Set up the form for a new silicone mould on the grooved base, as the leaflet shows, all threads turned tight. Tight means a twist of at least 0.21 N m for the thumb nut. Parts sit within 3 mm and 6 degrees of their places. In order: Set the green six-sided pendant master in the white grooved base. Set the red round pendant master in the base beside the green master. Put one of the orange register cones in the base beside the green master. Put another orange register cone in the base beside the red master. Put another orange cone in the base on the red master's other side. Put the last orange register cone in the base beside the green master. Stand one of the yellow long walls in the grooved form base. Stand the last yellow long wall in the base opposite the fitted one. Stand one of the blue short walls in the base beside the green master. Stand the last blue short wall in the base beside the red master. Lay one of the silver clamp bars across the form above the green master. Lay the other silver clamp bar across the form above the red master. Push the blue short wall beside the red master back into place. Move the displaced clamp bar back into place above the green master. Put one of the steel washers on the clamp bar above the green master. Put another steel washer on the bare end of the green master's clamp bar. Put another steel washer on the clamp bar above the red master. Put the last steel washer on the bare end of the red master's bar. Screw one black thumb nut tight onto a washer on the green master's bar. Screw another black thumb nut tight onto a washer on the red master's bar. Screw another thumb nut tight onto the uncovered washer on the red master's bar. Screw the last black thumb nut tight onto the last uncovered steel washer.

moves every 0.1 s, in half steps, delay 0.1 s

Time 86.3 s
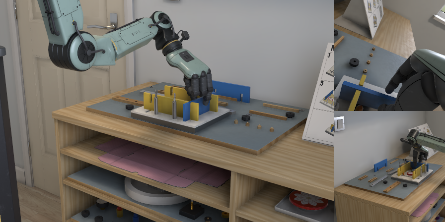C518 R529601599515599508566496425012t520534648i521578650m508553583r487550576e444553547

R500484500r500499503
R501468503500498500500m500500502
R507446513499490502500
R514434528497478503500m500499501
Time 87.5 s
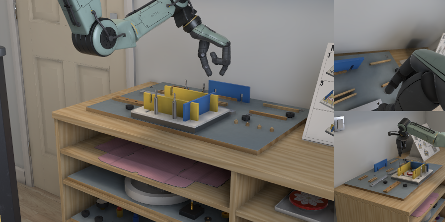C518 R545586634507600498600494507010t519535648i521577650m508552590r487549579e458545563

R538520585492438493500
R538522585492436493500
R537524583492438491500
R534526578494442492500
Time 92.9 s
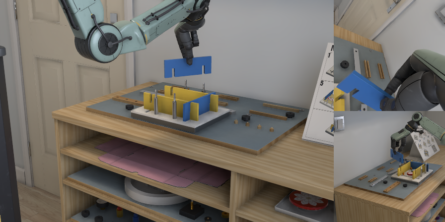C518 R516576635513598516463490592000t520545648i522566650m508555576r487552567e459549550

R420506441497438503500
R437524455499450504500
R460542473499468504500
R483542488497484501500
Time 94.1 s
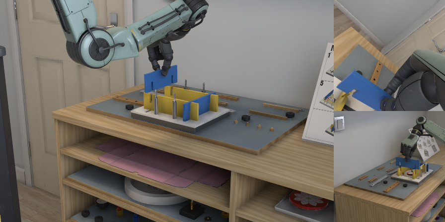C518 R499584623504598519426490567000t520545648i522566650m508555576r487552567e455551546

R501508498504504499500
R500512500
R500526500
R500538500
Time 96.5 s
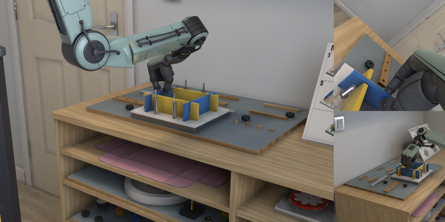C518 R499601622503598520428488569000t520545648i522567650m508555576r487552567e453552544

Rt500499500i500501500
hold
Ri500501500
Rt501499500i500501500
Rt501497500i500503500
Rt500493500i499507500m500498503r500498504
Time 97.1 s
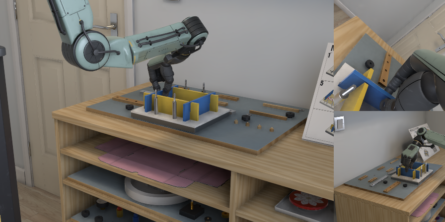C518 R499601622503598520428488569000t520543648i522569650m508555576r487552567e453552544

Rm500499504r500497507
Rm500499509r500497509
R500496500m500501506r500499507
R500484500m500500503r500500505
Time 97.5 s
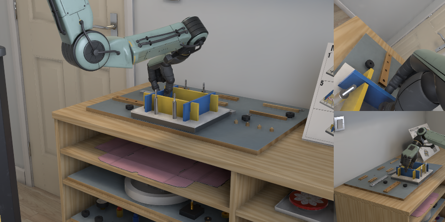C518 R499601622503598520428488569009t520537648i521576650m508553582r487549575e453552544

R500468500m499500503r500500503
R500452500m499500503r500500502
R500442500
R500446500m500500503
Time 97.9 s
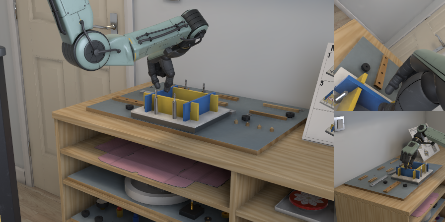C518 R499595622504598520428488569009t520536648i521576650m508553586r487549579e453552544

R500458500
R501478503
R501494503m500500501
R500500500
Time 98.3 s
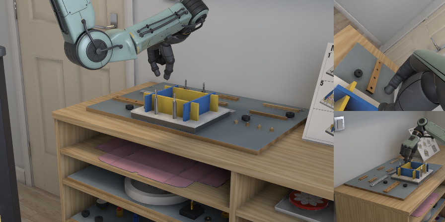C518 R499585623504598520428489569009t520536648i521576650m508553589r487549579e454551545

hold
hold
Rt500495502i499507502
Rt499480504i498523503
Rt500468502i498537500
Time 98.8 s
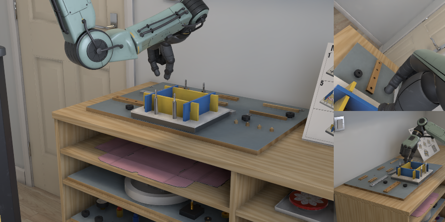C518 R499585623503598520428488569020t519530650i520584652m508553589r487549579e454551545

Rt501459497i500537497
Rt501468496i501527496
Ri501514497
hold
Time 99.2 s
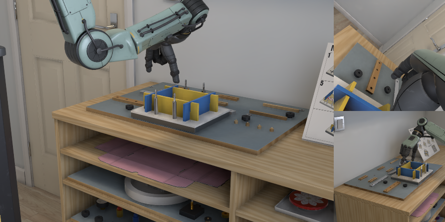C518 R499585622503598520428488569081t520488648i520624649m508553589r487549579e454551545

hold
hold
R492506525498518499500t500507501i500498500
R485514554496538501500t500510501i500495501
R480522571493552502500t500512501i500492501
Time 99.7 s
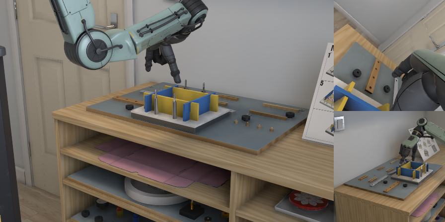C518 R498586626505598518435489576079t520490648i520623649m508553589r487549579e452552545

R477530581492558504500t499511500i499490501
R476536583494560505500t499511500i499489500
R479536581495560503500t500511500i500490500
R480534577497556503500t500510496i500490500
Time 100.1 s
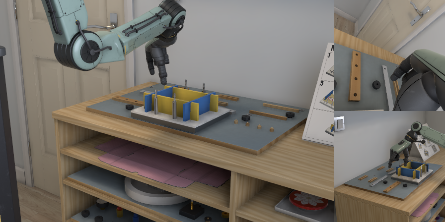C518 R494594643508599508474494596058t519505649i519610650m508553589r487549579e446552547

R481532574499552504500t501511489i500490495
R482532570499550504500t501511484i500489489
R483532568499550504500t501506487i502490484
R483534566501548504500t502506490i503491486
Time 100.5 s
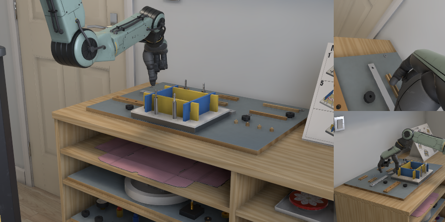C518 R490601659506600502514497599036t521520636i520596642m508553589r487549579e444551554

R484534564501546504500t501507495i502491491
R483534562501546504500t501508497i501491497
R484532558501542504500t500503499i500497499
R487532548501534504500t500499500i500497500
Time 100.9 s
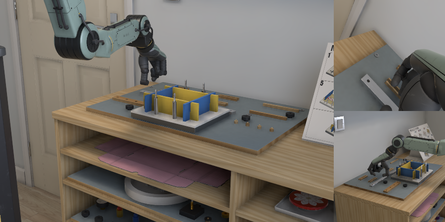C518 R487609673502600500547499588022t522527629i522584631m508553589r487549579e444547566

R492526533501524503500t500499500i500498500
R497518516502512501500t500502500
R499510502t500501500
Rt501503499i501497499m500499499r500500499
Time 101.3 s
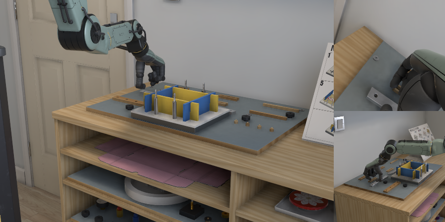C518 R485614679500600500560500580022t522527629i523582631m508553589r487549579e444545571

Rt500502500i500500499m500499500r500500501
Rt500502499i500499499r500499500
Rt500501500i500501500m500500501r500500501
R500506500i500501501
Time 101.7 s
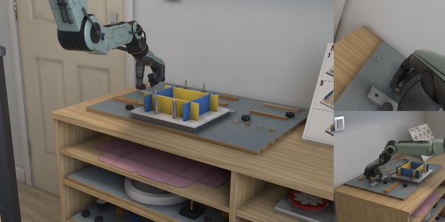C518 R485614679500600500560500580017t522530628i523581630m508552589r487548579e444545571

R498518499
R496526501
R497522501
R500516500
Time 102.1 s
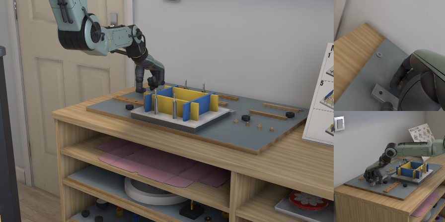C518 R485618679500600500560500580018t522530628i523582631m508552590r487549580e444545572

R500512500
R500506500
hold
hold
Rt500503500i500497500
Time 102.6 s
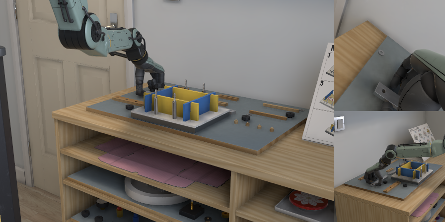C518 R485620679500600500560500580018t522530628i523582631m508552590r487549580e444544572

Rt500505500i500495500
hold
Ri501495500
Ri501495500
Rt500501500i501495500
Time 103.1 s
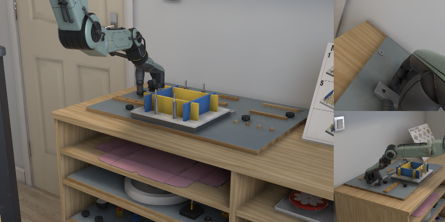C518 R485620679500600500560500580010t522535629i524577631m508552590r487549580e444544572

Rt500502500i500495500
Rt500500499i500499499
Rt500503498i500496498m500500498r500500498
Rt501507497i501494496m500500496r500500496
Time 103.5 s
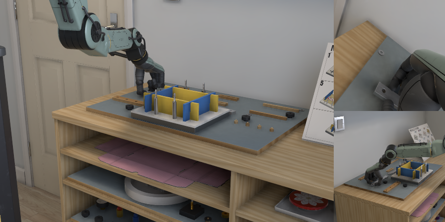C518 R485620679500600500560500580009t522535628i524574630m508552589r487549580e444544572

R489500507t501508497i501493496
R471498520t501508498i502492497m500500496r500500496
R454498534m500500496r500500497
R448498540m500500496r500500497
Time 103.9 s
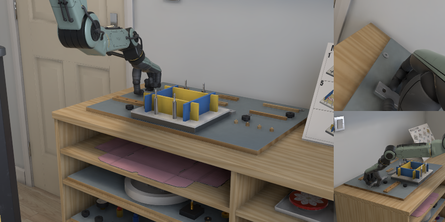C518 R479620683500600500560500580007t522537628i525573630m508552584r487549574e443543575

R459500531t501508497i501491496m500500496r500500497
R481500515
R495500503m500500496r500501497
hold
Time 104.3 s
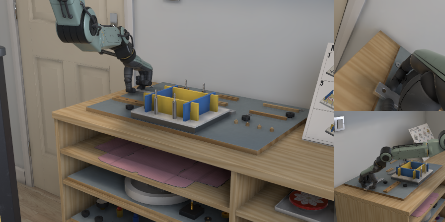C518 R473620687500600500560500580007t522537628i524573631m508552580r487549571e441541579

Rm500501497r500501497
hold
Rm500501498r500501498
Rt500505498i501495498m500500499r500501500
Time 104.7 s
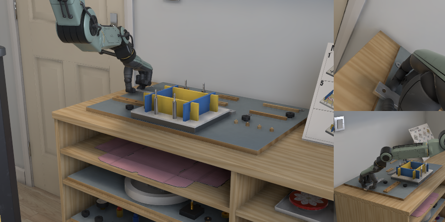C518 R473620687500600500560500580007t523537628i524573631m508553576r487551568e441541579

Rt500501500i500499500m500499501r500500501
Rt500499500i500501500
Rr500499501
R500502500t500499500i500501500
Rt500498500i500501500
Rt500495500i499505500
Rt500492501i499510499m500500505r500499505
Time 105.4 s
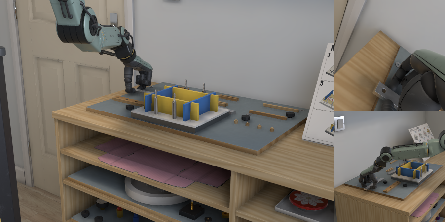C518 R473620687500600500560500580010t522534629i524575631m508552577r487550569e441541579

Rt500495500i499510499m500500507r500499507
Rt500499500i499508500m500499508r500499507
R500494500i499503500m500500508r500500506
R500480500t500503499i500496500m500500505r500500503
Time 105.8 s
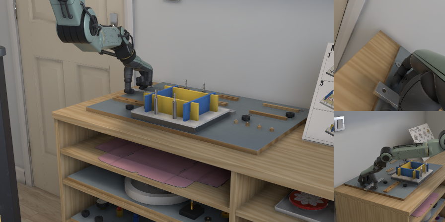C518 R473620687500600500560500580020t522529629i523585630m508552585r487548577e441541579

R511472491t500506498i501492498m500501499r500501498
R536470474t500501500i500500501m500501501r500500501
R550476461500502500500t500498501i500501501
R549486463t500497501
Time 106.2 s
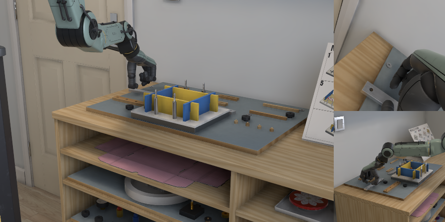C518 R480614682500600500560500580017t522532628i523583630m508553589r487549579e442544573

R536496474m500500501
R516504488
R503506499
hold
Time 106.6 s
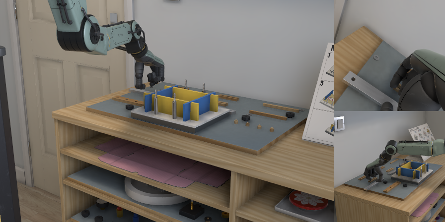C518 R485614679500600500561500580018t522530628i523582630m508553590r487548580e443545570

hold
R500500500
hold
R500506500
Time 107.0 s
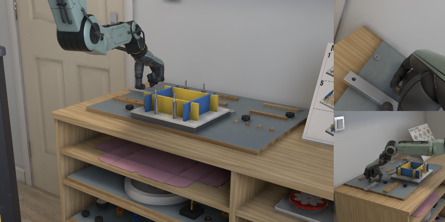C518 R484614679500600500561500580018t522530628i523582630m508553590r487548580e443545571

R500518500
R503526499500498500500
R503522499
R500516500
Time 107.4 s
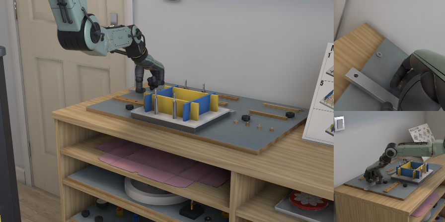C518 R485619679500600500560500580018t522530628i523582630m508553590r487548580e444545571

R498510499
R498506499
hold
hold
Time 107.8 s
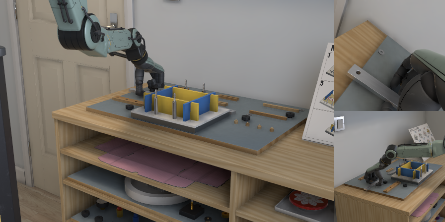C518 R485620679500600500560500580018t522530628i523582630m508553590r487548580e444545572

Rt500501500i500499500
Rt500505500i500495500
hold
Ri501495500
Rt500502500i501495500
Ri501495500
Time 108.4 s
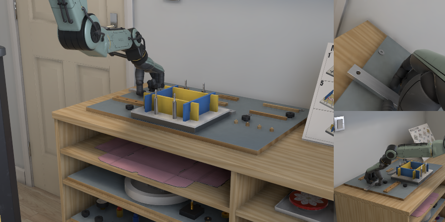C518 R485620679500600500560500580011t522535629i524577630m508553590r487548580e444545572

Rt500502500i500495500
Rt500499500i500499500
Rt501504498i501495497m500500498r500500498
Rt501510496i502491495m500499496r500500496
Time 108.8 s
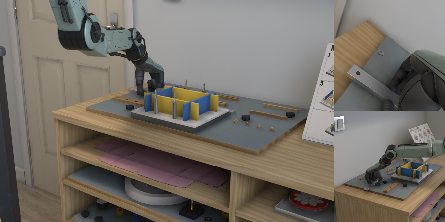C518 R485620679500600500560500580009t522535629i524573630m508553589r487548579e444545572

Rt501512495i502489494
R501486498m500500496r500500496
R503466497500502500500t501512495i502487494m500500496r500500497
R509444486500510500500m500500496r500500497
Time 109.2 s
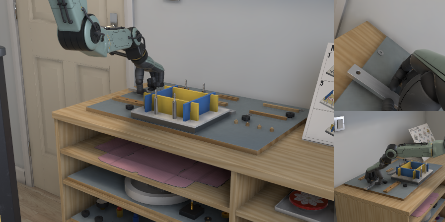C518 R485617678500600500560500580007t523537628i524573630m508552584r487549574e444545570

R516428469498520499500m500500496r500500497
R528424446498534499500
R540428427500546500500m500500496r500501497
R546438414498554499500
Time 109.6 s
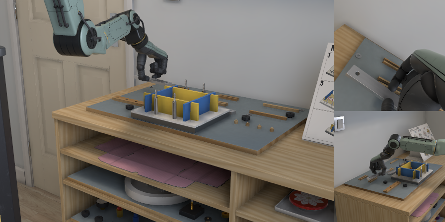C518 R491601667500600501578499563007t523537629i524573631m508552580r487549571e442549563

R550448409498558499500
R553458406498562499500m500501498r500501498
R554466402496564501500
R554472402496564501500
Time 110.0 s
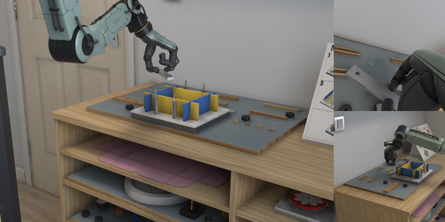C518 R500592649500600501596500527007t523537629i524573631m508553577r487550569e441551558

R552478401496562499500m500501499r499502499
R553482399496562499500
R555486400496564499500
R554494404496562499500
